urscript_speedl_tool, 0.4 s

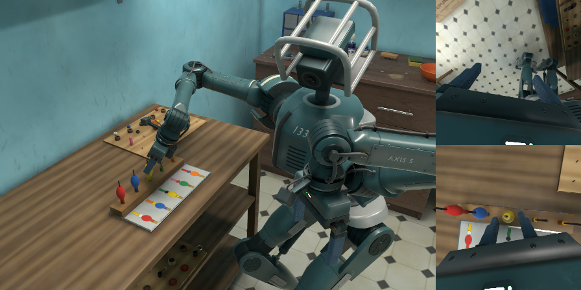R -232 729 1045, -48 87 11, 22 0 98, 42. L 175 541 536, 0 100 0, -33 0 94, 110. Base. Camera 822, -1 53 85, 100 2 0

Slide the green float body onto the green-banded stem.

speedl(in_tool([0.002, 0.027, -0.125, -0.03, 0.01, 0.07]), a=5) # right
rq_move(158) # right
speedl(in_tool([0.000, 0.000, 0.000, 0.00, 0.00, 0.00]), a=5) # left
rq_move(0) # left
set_base([0.000, 0.000, 0.000])
